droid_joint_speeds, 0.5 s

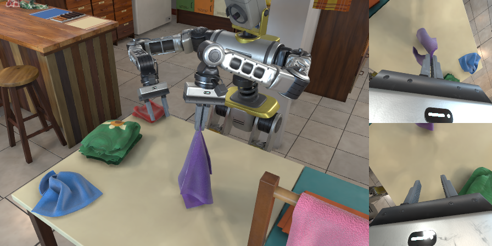R joints 69 58 -65 115 -91 66 -10, 449 -138 998, 26 52 -81, 90 -44 0, 51. L joints 100 18 -70 60 -105 105 85, 589 134 1140, 25 3 -97, 69 -71 15, 4. Torso joints 414. Base. Camera 1223 538 1659, -67 -48 -56, -59 81 1

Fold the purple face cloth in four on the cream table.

[-0.07, -0.03, 0.02, -0.02, 0.04, -0.16, -0.11, 0.54, 0.18, 0.09, -0.20, 0.05, 0.31, 0.00, -0.62, 1.00, 0.001, 0.000, 0.000, 0.000]
